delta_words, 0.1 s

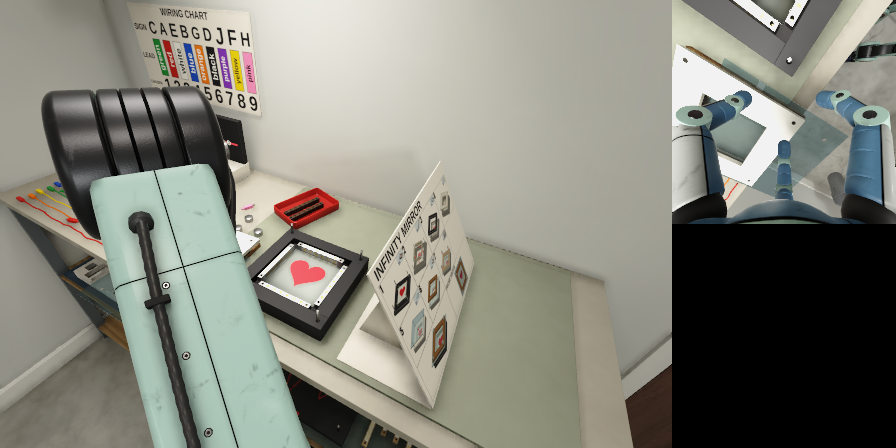R -270 492 493, 19 98 4, -42 11 -90, 81, tips 0 -49 147, 42 24 146, -42 24 146. Base. Camera 1445, 2 61 79, 100 -3 0

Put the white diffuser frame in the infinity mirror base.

R left 31 down 19 near 1 tipnear 5 ccw 22 tipleft 4 open 1t500499500i500500500m500500500 B500500500
